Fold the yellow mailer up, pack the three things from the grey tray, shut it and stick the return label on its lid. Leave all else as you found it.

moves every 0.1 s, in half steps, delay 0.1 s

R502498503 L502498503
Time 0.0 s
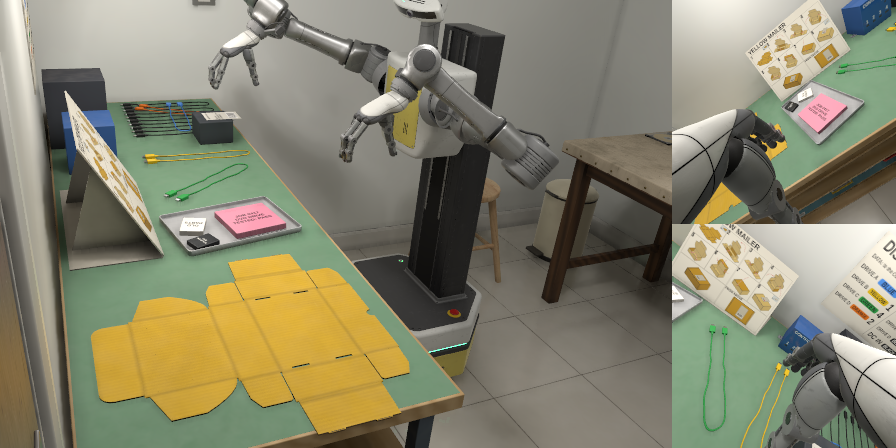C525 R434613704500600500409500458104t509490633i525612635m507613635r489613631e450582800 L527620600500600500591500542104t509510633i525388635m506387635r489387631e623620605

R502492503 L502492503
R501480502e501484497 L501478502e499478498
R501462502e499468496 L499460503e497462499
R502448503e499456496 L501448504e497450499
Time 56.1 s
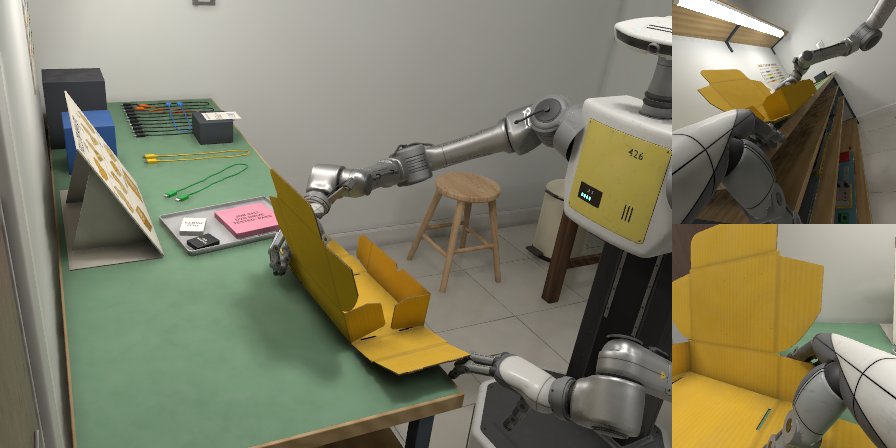C525 R498665542526571434417481447104t509493633i525616633m507610635r489611631e560648657 L581678469467586539570550449104t509510633i525389635m507388636r488387632e698663451

Ri501504498 L494456495490520490500
L493456497489520491500r500500499
Ri500503498 L490458500487520492500m499499500
Ri500503498 L487460502485520493500
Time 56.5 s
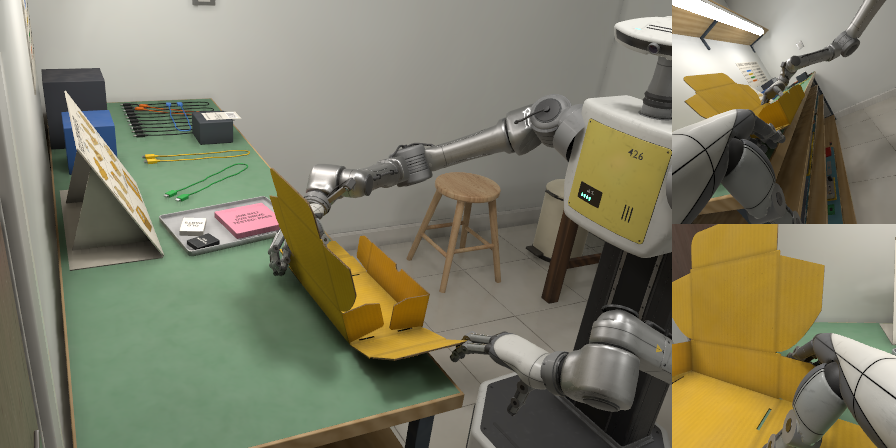C525 R497665542526571434417481447104t509493633i526616633m507610635r489611631e560648657 L580669468478591536565541436104t509510633i525389635m507388635r488387632e689654445

Ri500503498 L485460503485520493500
Ri500504498 L485462506485522496500
Ri500504497 L483462507483522497500r500498500
Ri500504497 L482464510483520497500
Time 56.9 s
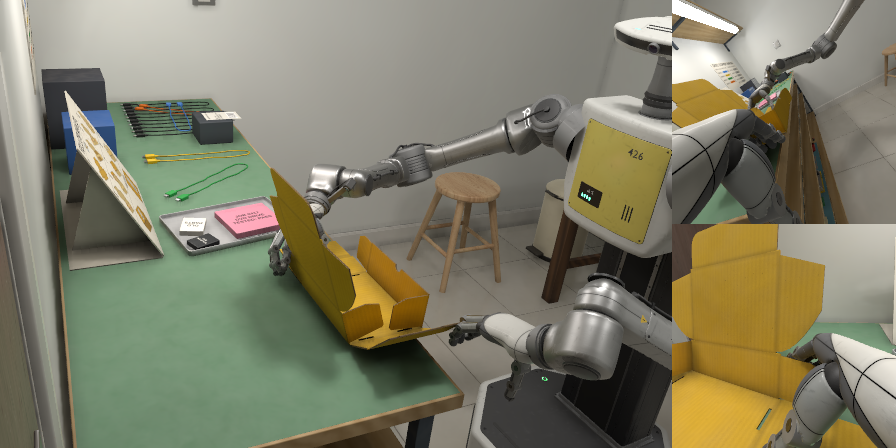C525 R497665542526571434417481447104t509493633i525616634m507610635r489611631e560648657 L578662468487595529556531423104t509510633i525389635m506387635r488388631e679645442

Ri501504497 L481466511483520497500r501498500
Ri501504498 L480468514483520500500
L479470515484518501500m501500500
L480470516484518501500
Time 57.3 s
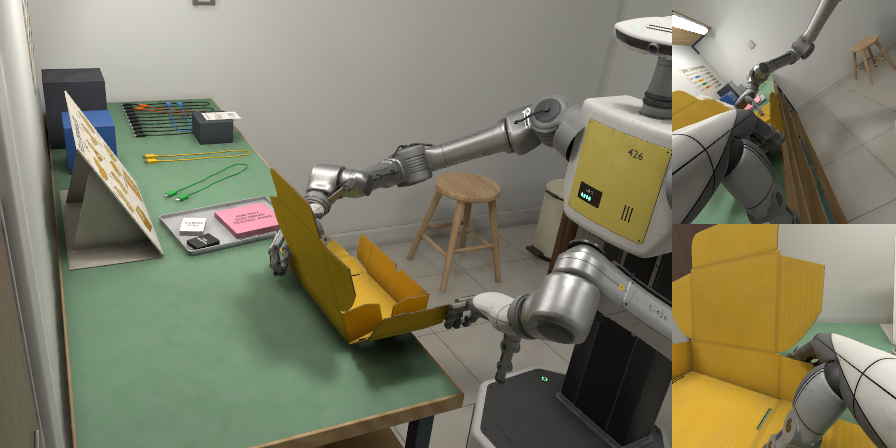C525 R497665542526571434417481447104t509493633i525616634m507610635r489611631e560648657 L574655469491598519544521413104t509510633i525389635m506387635r489386631e669638442

L478470518483520500500r500500499
L458470520482512503500
L426468523482500505500
Ri500503498 L406470526481492508500m499500500r499499500
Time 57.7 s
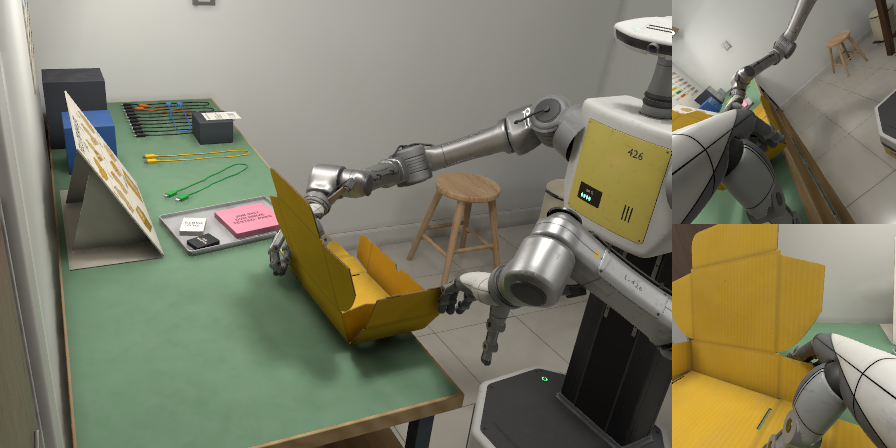C525 R498665542526571434417481447103t509494633i525616634m507610635r489611631e560648657 L568649472492599508533510406104t509510633i525389635m507387635r489387631e658632443

Ri500503498 L403478528481488508500
Ri500503498 L427486521486490507500
Ri500504497 L466492511m498499500
Ri500504497
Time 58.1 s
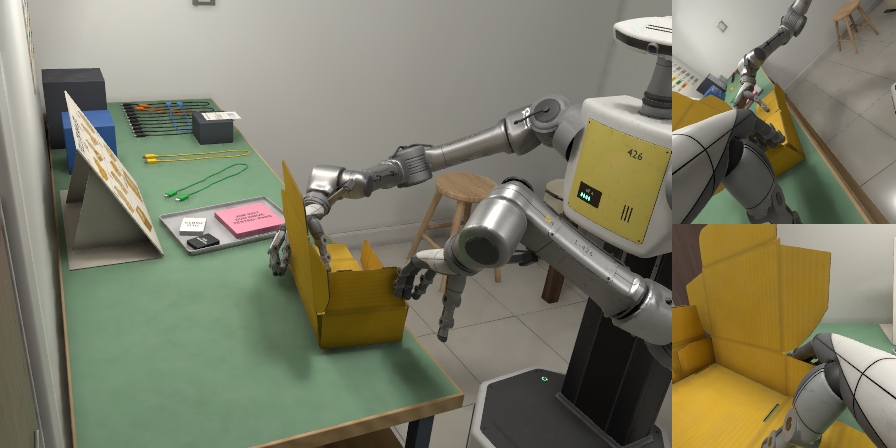C525 R497665542525570433417480448098t510498634i525616634m507610635r489611631e561649657 L550644477488599496538501407104t509510633i525389635m507388635r488386631e643626449

Ri500504497 L502500499
Ri500503498 Lm499498500
Ri501503498
R505514497i501503498 L504500499 B500500499
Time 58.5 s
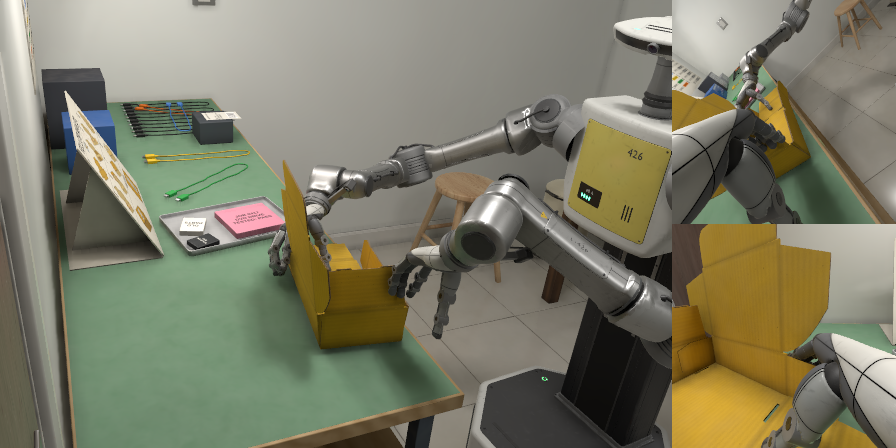C525 R497665542525570434417480448098t510499634i525616634m507610635r489611631e561649657 L549644477487599495539500408104t509510633i525389635m506388635r488386631e643626450

R509514489498496504500i501503498 L511500495500498500500m500498500 B501501496
R515514480i500504497 L519500489499496498500 B503501491
R519514472499494503500i500504497 L527500483499494498500 B505502487
R524514464499492503500i500504497 L535500480500494500500m501499499 B506502484
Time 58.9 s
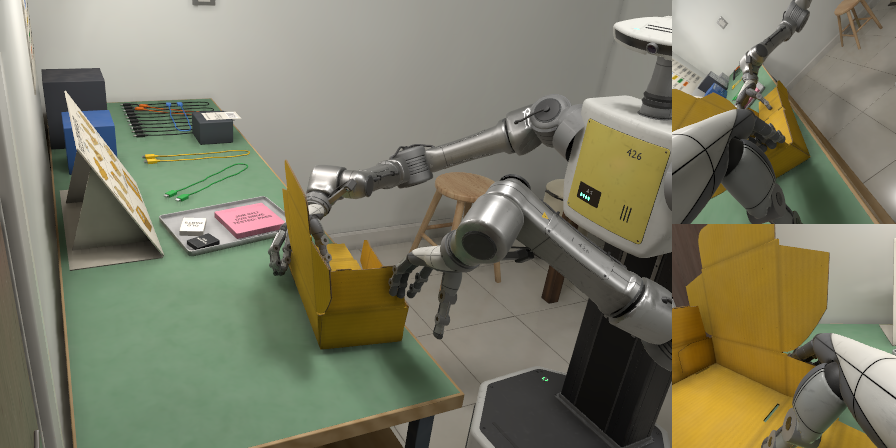C525 R498665542525570433417480448098t510499634i525616634m507610635r489611631e561649657 L549644477487599494539500408104t509510633i525389635m505387636r488386631e643626448

R526514460499492503500i500504497 L542500476500492500500 B507503481
R528514456498492504500i500504497 L543500475500492500500m501499499 B508503479
R530514455498490504500i500504497 L543498475500492500500 B508503479
R528514456498490504500i500504497 L542500473500492500500m501498500 B507503479
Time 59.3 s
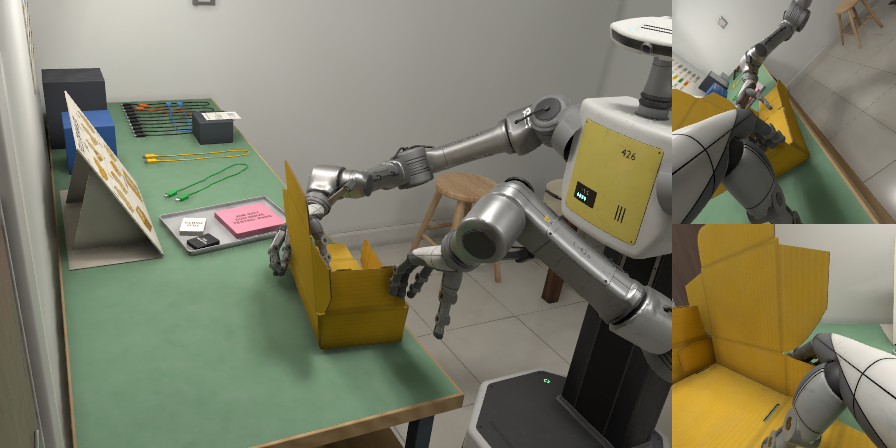C525 R497665542525570433417480447098t510499634i525616634m507610635r489611631e561650656 L550644477486599494539500408104t509510633i525389635m506387635r488386631e642628444

R526514460499492503500 L540500477501494497500 B507503480
R523514467499494503500i501504497 L535500480501494497500 B506503483
R519514472498494504500i501503498 L526500485 B505502486
R515514480i501503498 L520500491500496500500 B504501490
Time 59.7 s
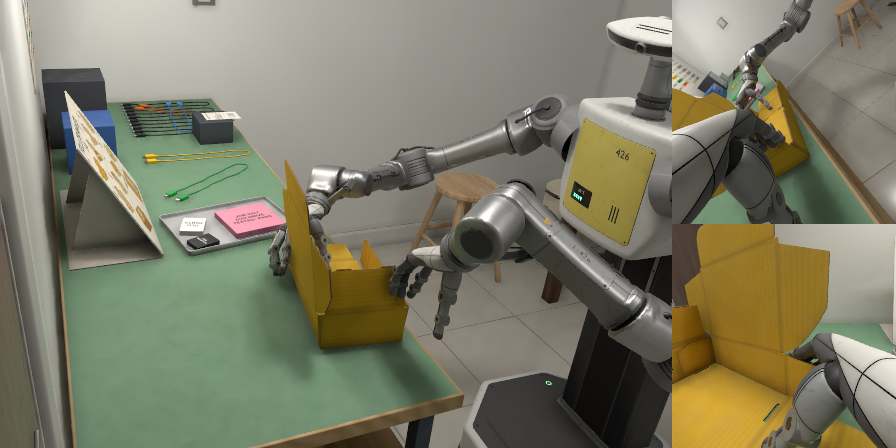C525 R497665542526570434417481447098t510499634i525616633m507610635r489611631e562650656 L550644477487599495539500408104t509510633i525389635m507387635r488386631e641629439

R510514490i500503498 L509498496m500499500 B502501494
Ri500504497 L503498501
Ri500504497 L501498502m500499500
R503514501i500504497
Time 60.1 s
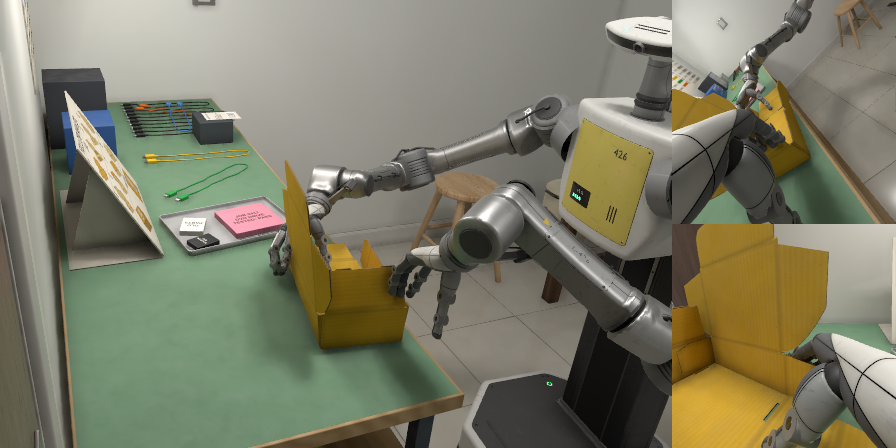C525 R498665542525570433417480448097t510500634i525616634m507610635r489611631e562651656 L549644477487599495539500408104t509510633i525389635m507387635r488386631e640629438

Ri500504497
Ri500504497
Ri501504497
Ri501504497
Ri501504497
Ri500504497
Ri500504497
R501500502500500500500i500504497 L500498500500502500500
Ri500504497 L495498493500512500500m500500499
Ri500504497 L489498488500524500500
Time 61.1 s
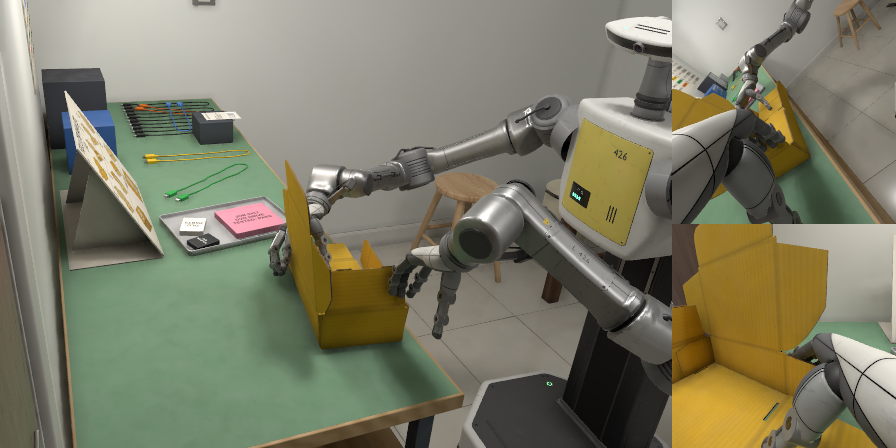C525 R497665542526570434417482448099t510498634i525616634m507610635r489611631e562650656 L549644477487599495537500407104t509510633i525389635m507387636r488386631e640629438

Rt500497500i500498500 L487498485500530500500
Rt500498500i500497501 L487498482500532500500m499499500
R503500501i500497501 L486498480498532501500
Rt500499500i500500499 L483498483498528501500
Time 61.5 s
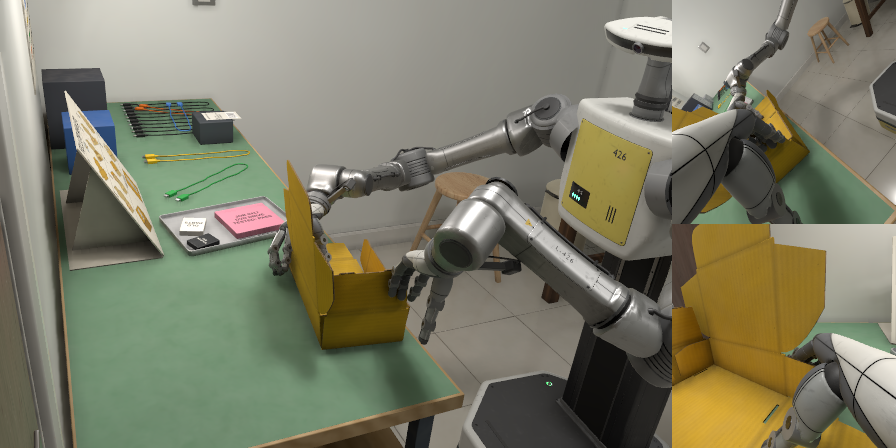C525 R497665542525570433417481448098t510497634i525611635m507610635r489611631e562650656 L546644473486599499516501401104t509510633i525389635m506388635r488386631e635626440

Ri500501499 L464498483m500499500
Ri500502498 L444498483499502498500
Ri501504498 L433498484499496498500
Ri501506497 L438498487498492501500
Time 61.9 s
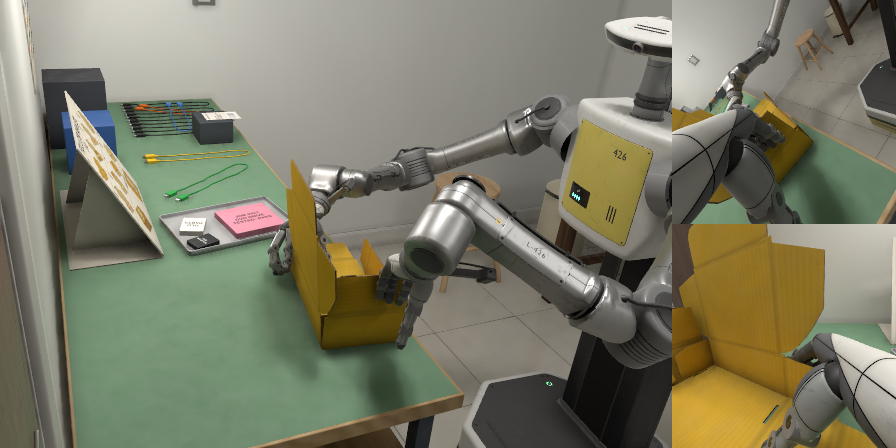C525 R497665542525570433417481448096t510497634i525608636m507610635r489611631e562650656 L537644469487599500507501400104t509510633i525389635m506387635r488386631e626622445

Ri501508496 L470498499497484502500
Ri501509496 L505498511498478501500
Ri500505498 L516496513498482501500
Ri500501499 Lm500499500
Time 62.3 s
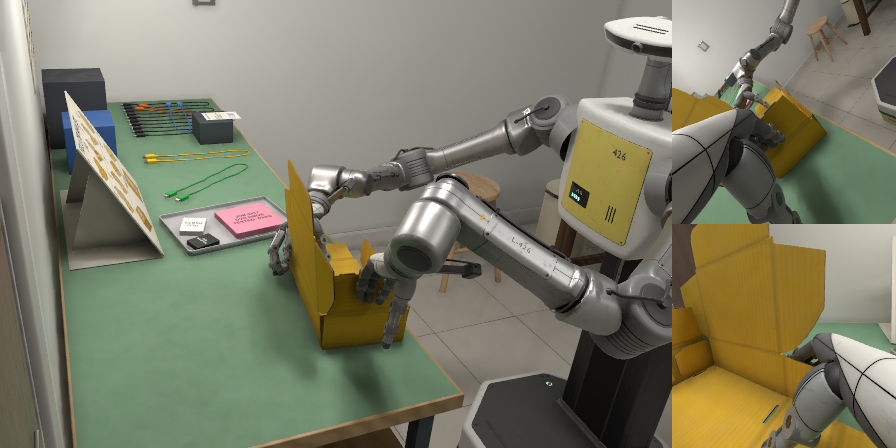C525 R497665542525570433417481448098t510497634i525612635m507610635r489611631e562650656 L532644469487599498518500402104t509510633i525389635m506387635r488386631e621621447

Ri500499500 L502500503m500499501
hold
hold
hold
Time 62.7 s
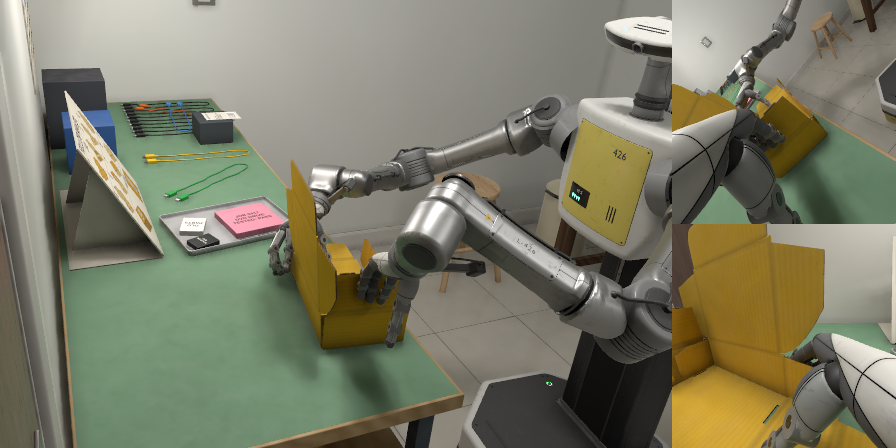C525 R497665542525570433417481448096t510496634i525607636m507610635r489611631e562650656 L533644469486599497520500402104t509510633i525389635m506387636r488386631e623622447

Ri500505498
L502498503m501500499
Ri500506497
Ri500506497
Ri500507497
Ri500508496
R503502501499500503500i501509496 L499490506501496502500t501493501i500502500m500503500r500504500
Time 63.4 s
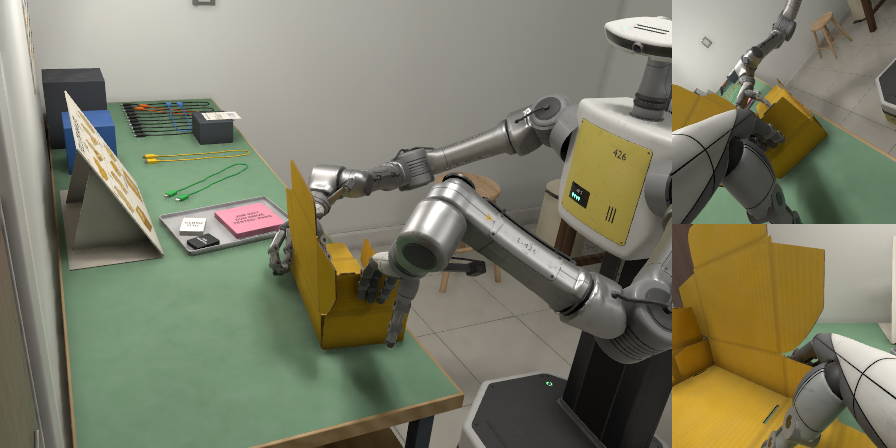C525 R497665542525570433417481448097t510496634i524609636m507610635r489611631e562650656 L533644470486599497520500402104t509510633i525389635m507388635r488386631e623622446

R504502502497500507500i501504498 L491480511501488502500t502490501i500506500m500507500r500508500
R506504501497500509500i501500500 L486470515502482503500t502488501i500508500m499510500r500510500
R506506501498500511500i500498501 L484468519502480503500t502489500i500507499m499510500r500511500
R504508502497500509500 L483476521503484505500t502489500i500507499m500510500r500511500
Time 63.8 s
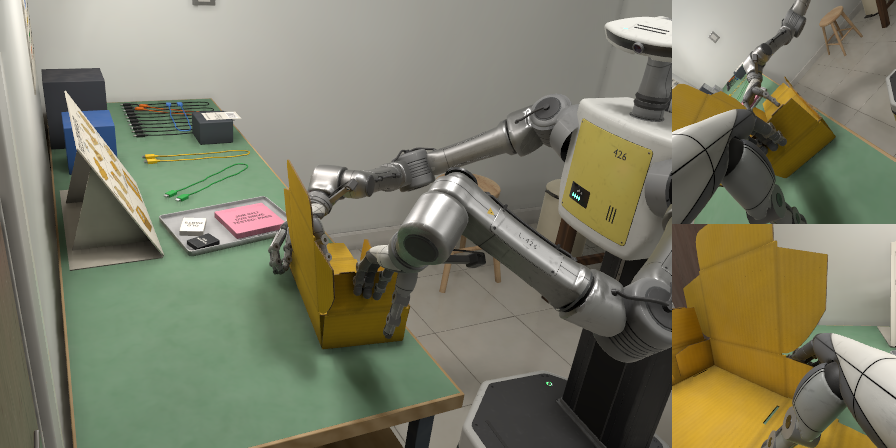C525 R498665542523570433417478448098t510496634i525611635m507610635r489611631e563651656 L531641471486599497527501404088t510500634i525396636m507395635r488394631e623621447

R503510501 L479490526506492505500t502489500i500508500m500510500r500511500
L476504532508498509500t501494500i500510500m500510500r500511500
Ri501501499 L475510534508502509500t501496500i500505500m500505500r500505500
L475516534508502509500i500504500m500503500r500504500
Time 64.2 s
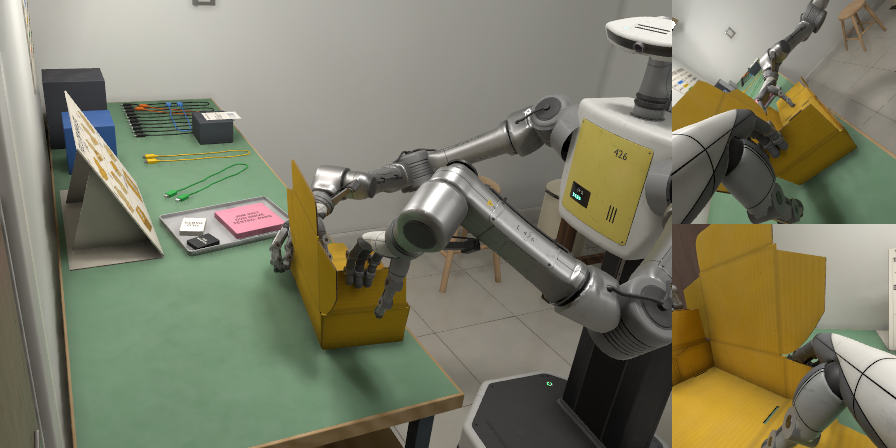C525 R498665542522570432418476449097t510497634i524610636m507610635r489611631e564652657 L527638476482598500534506406064t512488634i525406636m507409635r489408631e621622448

R502510499499498506500i501502499 L475520534510502510500t499500500i500501500
L478526532510502510500t500494500i500504500m500502500
Ri502504499 L483528531508502509500t501487499i500506500m500504500
L488530528508502509500t500500501i500499500m500499500
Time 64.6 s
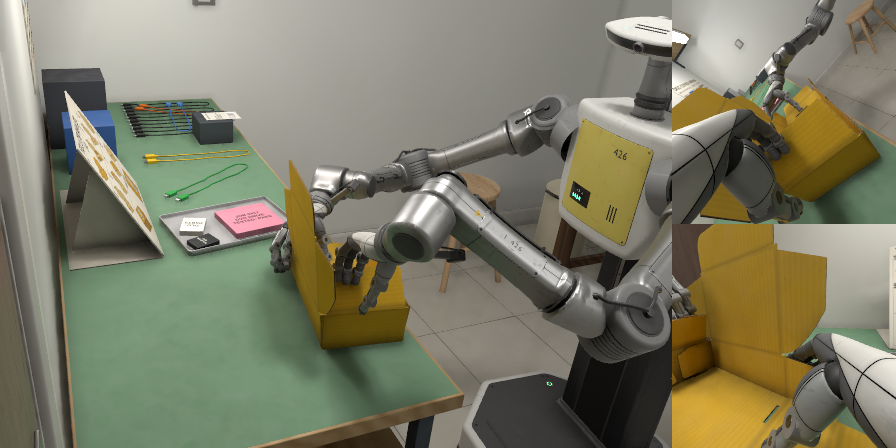C525 R498665542522570432418476449096t510498634i524609635m507610635r489611631e563652657 L521642484475597507531515406057t513486634i525413635m507413635r489411631e619628452

L493532525508504509500t499504500m500498500
Ri503503500 L494526516506502505500i500494500
Li501494500
L501504504501500502500t500501500i501495500
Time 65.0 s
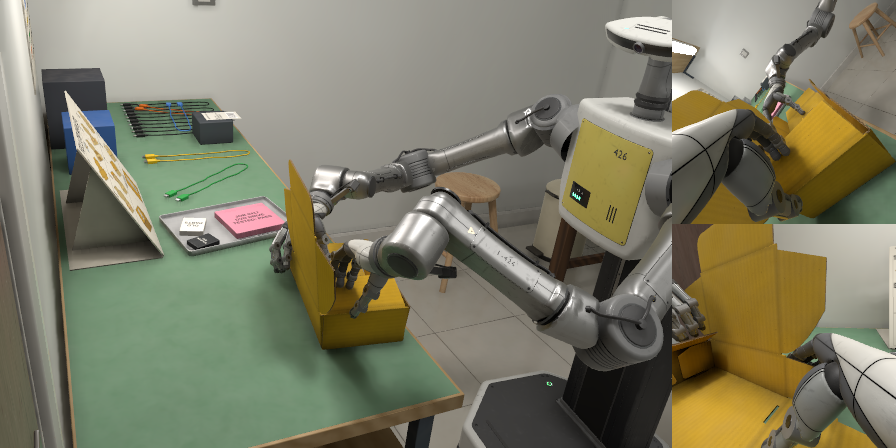C525 R498665542522570432417477449097t510498634i524611635m507610635r489611631e563652657 L519647489471595513529522407055t513485634i524415635m507412635r489412631e620633454

Li501495501
Ri502500500
L500500500
L498506501504502502500i500499500
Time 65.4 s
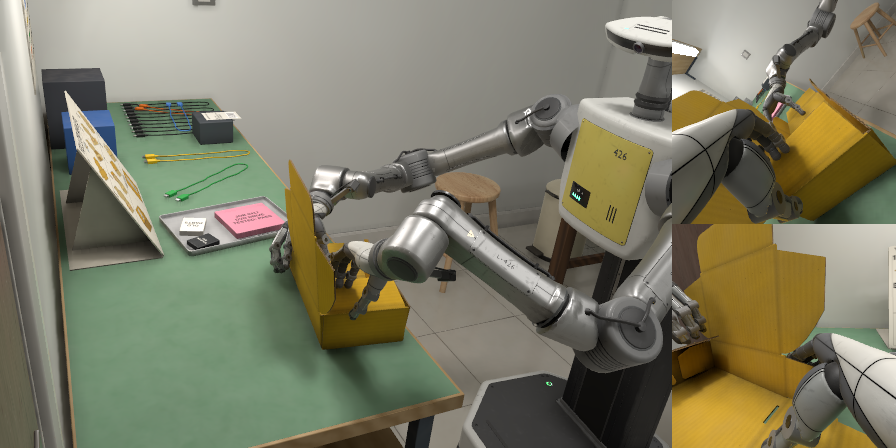C525 R498665542522570432417476449097t510498634i525612635m507610635r489611631e563652657 L519648489470594514529523407058t513486634i525410636m507412635r489412631e620634454

L496516505513506508500
Ri501500500 L496526508520510511500i500500499
L496530508522512514500
L495528511i500501500
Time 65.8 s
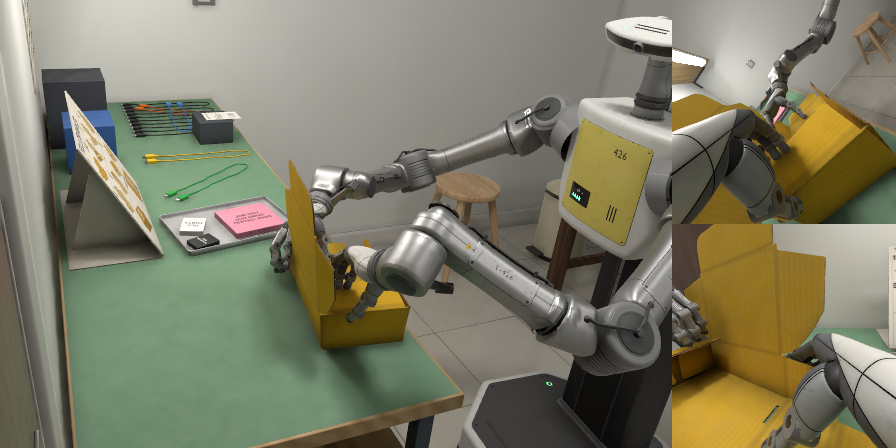C525 R498665542522570432417476449097t510498634i525611635m507610635r489611631e563652657 L518651490467592522524531408058t513486634i525411636m507412635r489412631e620638455

L498528511496500501500
L500526510481496494500
L502524506474494491500
Ri501501500 L502520503478494493500i500501500e497488495
